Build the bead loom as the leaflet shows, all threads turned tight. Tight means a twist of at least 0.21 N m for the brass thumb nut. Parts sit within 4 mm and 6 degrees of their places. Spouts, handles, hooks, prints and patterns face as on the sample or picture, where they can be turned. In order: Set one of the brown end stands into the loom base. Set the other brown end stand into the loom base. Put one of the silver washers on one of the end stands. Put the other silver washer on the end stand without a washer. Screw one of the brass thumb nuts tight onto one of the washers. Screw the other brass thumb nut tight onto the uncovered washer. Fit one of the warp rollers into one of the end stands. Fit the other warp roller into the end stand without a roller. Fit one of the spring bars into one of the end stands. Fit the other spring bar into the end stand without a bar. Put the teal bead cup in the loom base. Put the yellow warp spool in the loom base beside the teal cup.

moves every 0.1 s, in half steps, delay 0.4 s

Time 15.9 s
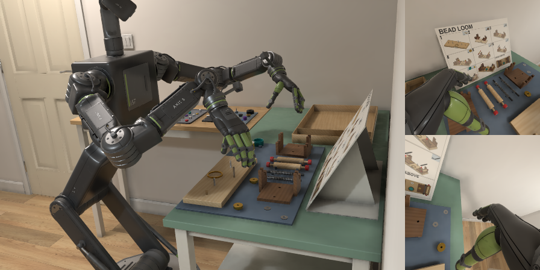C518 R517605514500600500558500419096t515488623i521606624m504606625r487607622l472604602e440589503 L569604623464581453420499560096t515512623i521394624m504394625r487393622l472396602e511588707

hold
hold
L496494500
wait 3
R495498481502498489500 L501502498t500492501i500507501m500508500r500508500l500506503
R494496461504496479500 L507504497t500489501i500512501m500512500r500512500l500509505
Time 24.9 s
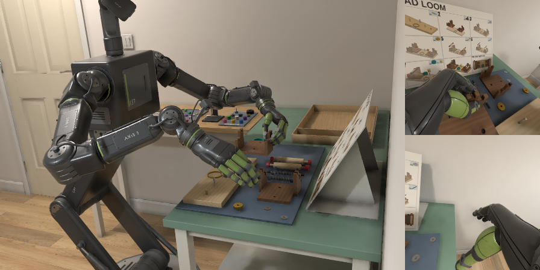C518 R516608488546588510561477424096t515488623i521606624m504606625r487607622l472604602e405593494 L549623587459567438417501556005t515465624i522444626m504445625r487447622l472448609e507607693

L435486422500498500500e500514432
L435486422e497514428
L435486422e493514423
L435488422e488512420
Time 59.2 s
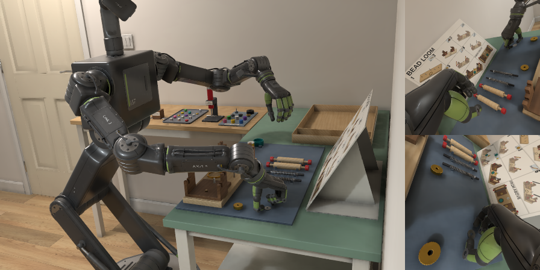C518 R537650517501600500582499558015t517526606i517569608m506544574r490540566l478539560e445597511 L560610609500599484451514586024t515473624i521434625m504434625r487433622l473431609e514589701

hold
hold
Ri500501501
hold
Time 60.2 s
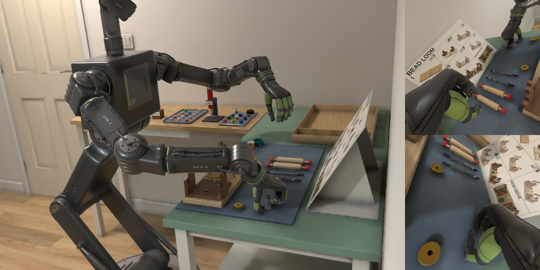C518 R537650517501600500582499558014t517526606i517568608m506544574r490540566l478539560e445597511 L560610609500599484451515586024t515473624i521434625m504434625r487433622l473431609e514589700

Rt500497500i500495500
Ri500495500
hold
Ri501495500
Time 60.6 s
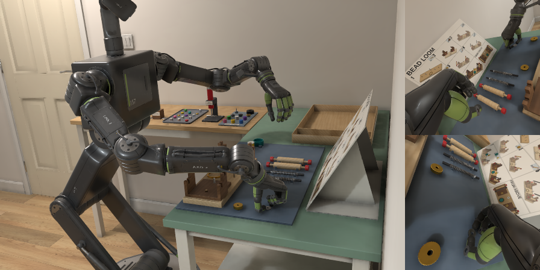C518 R537650517501600500582499558007t517531606i518562608m506544574r490540566l478539560e445597511 L560610609500599484451515586024t515473624i521434625m504434625r487433622l473431609e514589701

Ri501495500
Ri501495500
Rt500503500i500499499l500500499
Rt500505498i500497497m500500497r500500497l501500497
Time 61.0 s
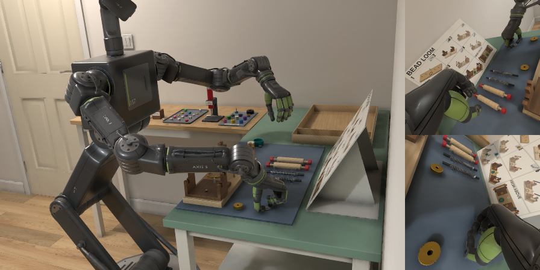C518 R537650517501600500582499558008t517528606i518558608m507544574r490540566l478539560e445597511 L560610609500599484451515586024t515473624i521434625m504434625r487433622l473431609e514589701

hold
Rm500500497r500500497
Rm500500497r500500497l501500497
Rt500502498m500500497
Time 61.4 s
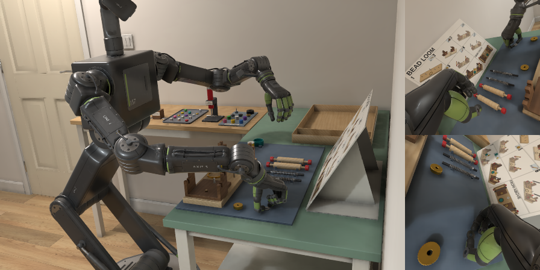C518 R537650517501600500582499558007t517528607i519557608m507544574r490540566l478539559e445597511 L560610609500599484451515586024t515473624i521434625m504434625r487433622l473431609e514589701

hold
Rm500500497r500501497l500501498
R499494502
R497486501
R497470501m500501498r500501498l500501499
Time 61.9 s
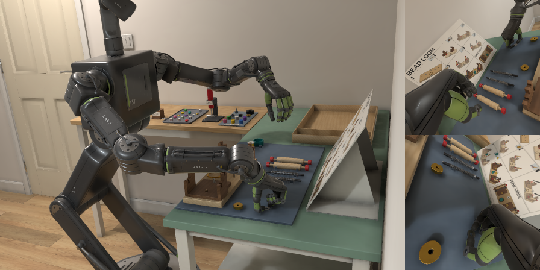C518 R537650516501600500582499558007t517529607i518558608m507544569r490540562l479539555e445597511 L560610609500599484451514586024t515473624i521434625m504434625r487433622l473431609e514589700

R498458499t500501499i501496499
R497440501i501497499m500501500r500501500
R496422502m500500502r500500501l500500501
R480418518m500499502r500500502
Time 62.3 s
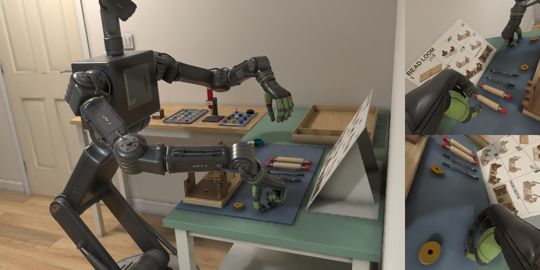C518 R537649516501600500582499558007t518529607i518558608m507544566r490541559l479540553e445597511 L560610609500599484451514586024t515473624i521434625m504434625r487433622l473431609e514589700

R453430542m500499502l500499502
R432450561
R423468572e442500469
R422480577i500496498
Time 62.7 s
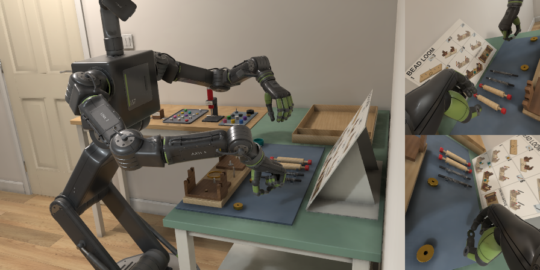C518 R537635517501600500582499558007t518529607i519558609m507545566r490542559l478541553e444592508 L560610609500599484451514586024t515473624i521434625m504434625r487433622l473431609e514589701

R421482578t500502499m500500499l501500499
R421488578t500504498i501494497r500500499l501501499
R422496577501500498500m500501498r500500498l500501498
R433524567
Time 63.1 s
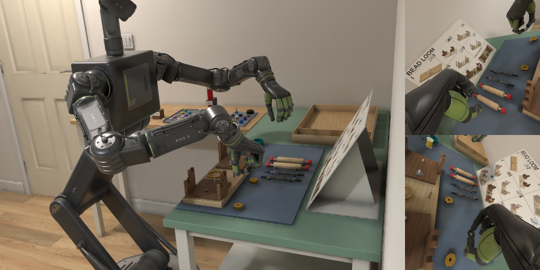C518 R522625531502600500582499558007t518529607i519558609m507544568r490542560l478540555e433591501 L560610609500599484451514586024t515473624i521434625m504434625r487433622l473431609e514589701

R450558551m500501498
R469568531r500501499
R488558512
R496536502
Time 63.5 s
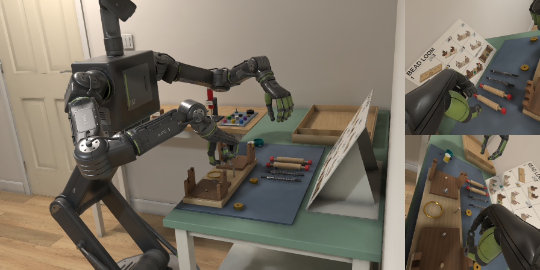C518 R506624547503600500582498558006t518530607i519559609m507544566r490542559l478541553e423592497 L560610609500599484451514586024t515473624i521434625m504434625r487433622l473431609e514589700

R498514499
hold
hold
hold
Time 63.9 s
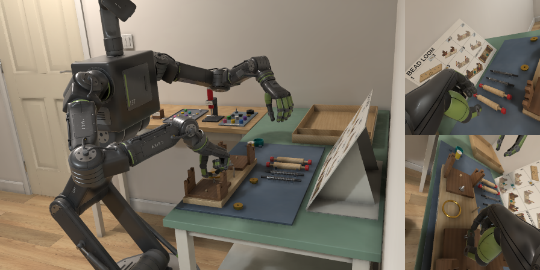C518 R501638553502600500582499558007t518530607i519559609m507545565r490543558l478541553e417598498 L560610609500599484451514586024t515473624i521434625m504434625r487433622l473431609e514589700

hold
R498498499502500501500
R498500499
R498504499
R497508501
R499510502
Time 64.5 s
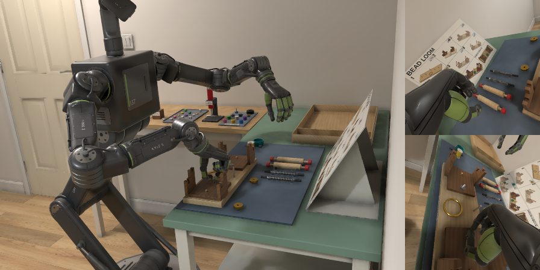C518 R501639552502600500582498558007t518530607i519559609m507545565r490543558l478541553e417599499 L560610609500599484451514586024t515473624i521434625m504434625r487433622l473431609e514589700

R499510502
R497508501
R497508501
R498510499
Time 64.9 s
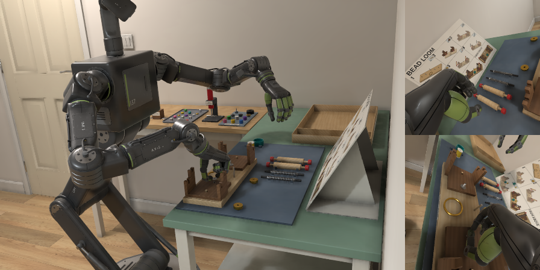C518 R501640552501600501582498558007t518530607i519559609m507545565r490543558l478541553e417599499 L560610609500599484451514586024t515473624i521434625m504434625r487433622l473431609e514589700

hold
R499502502
hold
R497500501
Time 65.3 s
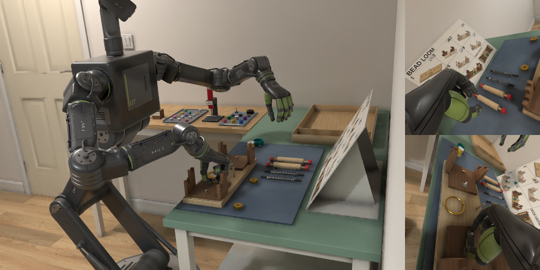C518 R501642552502600501582498558007t518530607i519559609m507545565r490543558l478541553e416600499 L560610609500599484451514586024t515473624i521434625m504434625r487433622l473431609e514589700

Ri500495498
Rt500501499i500498499
Rt500499500i500501500
Rt500497501i500503500
Rt500495500i500505500
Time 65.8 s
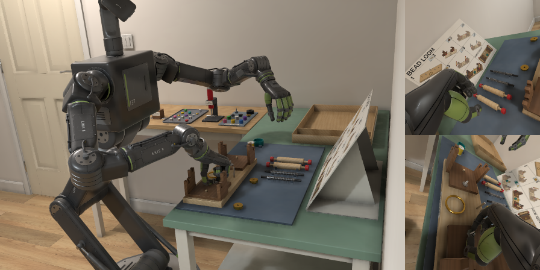C518 R501643552502600501582498558007t518530607i519559609m507545565r490543558l478541553e416600499 L560610609500599484451514586024t515473624i521434625m504434625r487433622l473431609e514589700

Rt499493501i499509500m500499503r500500502l500500502
Ri499509499m500499505
Rt499496499m500499507r500497504l501498503
Ri499502500m500500506r500499503l501498503
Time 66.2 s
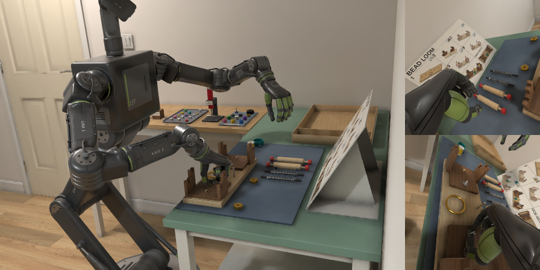C518 R501643552502600501582498558008t518529607i519559608m507545565r490543558l478541553e416600499 L560610609500599484451514586024t515473624i521434625m504434625r487433622l473431609e514589700

Rt500499499i500498500l500500503
Ri500499500m499500503r500500505l500500504
Rt501505500i500498500
Rm500500501
